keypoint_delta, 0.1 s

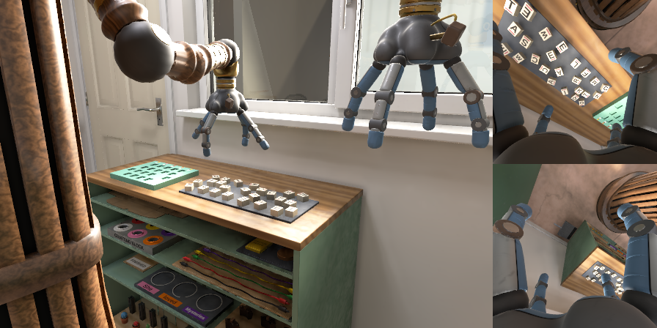R 274 99 577, 0 100 0, -69 0 73, 195, tips 0 -110 179, 109 0 179, 0 109 179, -109 0 179. L -63 229 1057, -1 100 -1, -61 -1 -79, 161, tips 0 92 179, 146 0 157, 0 -88 179, -146 0 157. Base. Camera 419, 0 26 96, 100 1 0

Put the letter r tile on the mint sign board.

R500500500 L499520510555502488446499514t500493500i500500500m500511500r500500500 B500500500
